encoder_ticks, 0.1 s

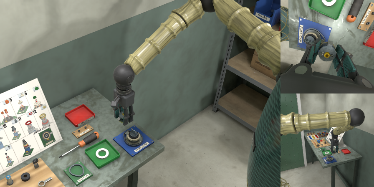R joints 101 54 53 107 88 61 -3, 684 -323 108, -1 0 -100, 81 -58 -1, 48. Torso joints 809. Camera 411 780 1201, 14 -75 -64, -98 -22 4
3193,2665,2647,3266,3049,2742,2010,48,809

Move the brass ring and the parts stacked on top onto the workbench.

3174,2648,2650,3188,3078,2729,1944,45,809
